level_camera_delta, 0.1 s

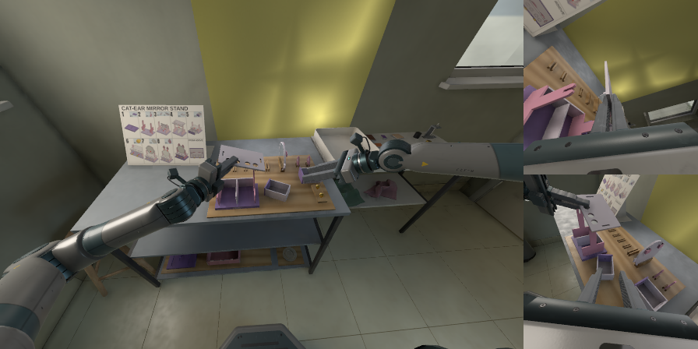R 174 431 477, -68 61 40, 51 1 86, 40. L -103 391 504, 41 15 90, 29 -96 3, 6. Base. Head -3 42. Camera 590, 0 67 74, 100 0 0

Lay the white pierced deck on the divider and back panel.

R500500500 L472515465503500471494 B500500500 E501500
